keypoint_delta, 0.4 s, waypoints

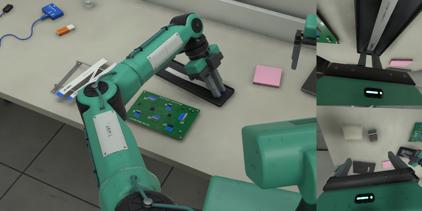R 341 794 866, 0 100 0, -96 0 27, 110. L 142 1061 1070, 44 84 -32, 59 0 81, 16. Camera 1085, -2 72 69, 100 3 0

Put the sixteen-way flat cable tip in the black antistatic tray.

R500500500500500500500500500 L499500500507500509494500491
